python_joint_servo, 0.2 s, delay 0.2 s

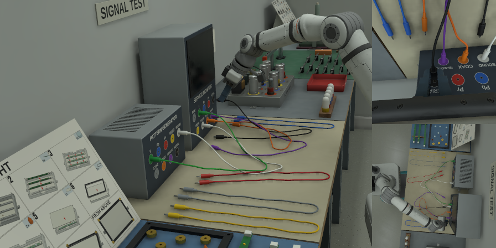R joints 41 33 76 22 47 -45, 633 -421 114, 51 -8 -86, 15 99 0, 13. Torso joints 259. Camera 380 1316 631, 21 -92 -33, -98 -20 -7
arm.servo_j([0.722, 0.569, 1.320, 0.391, 0.819, -0.778])
arm.gripper.move(0.013)
torso.move(0.259)

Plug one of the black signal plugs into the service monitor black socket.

arm.servo_j([0.713, 0.598, 1.271, 0.379, 0.836, -0.757])
arm.gripper.move(0.000)
